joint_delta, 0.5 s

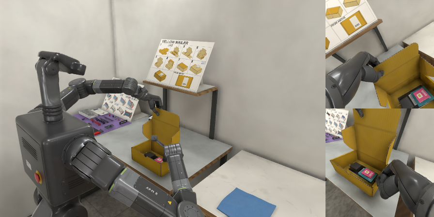R joints 39 54 -43 122 54 -50 50, 450 -118 89, 3 52 -85, 96 22 17, 0, tips 21 44 81, 18 45 123, 6 44 74, -10 40 67, -22 39 60. L joints 105 34 -89 99 63 -64 70, 565 50 256, 16 -23 -96, -98 11 -19, 0, tips 17 -44 123, 21 -57 126, 4 -55 125, -13 -53 122, -27 -53 109. Torso joints 294. Base. Camera -276 -806 720, 67 66 -34, 70 -72 0

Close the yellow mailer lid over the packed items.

R491497492495492498499500t501499501i499503502m500500500r500500500l500500500 L556440467478486415502500t498506502i500504500m500503500r500502500l500499500 T499 B500500500
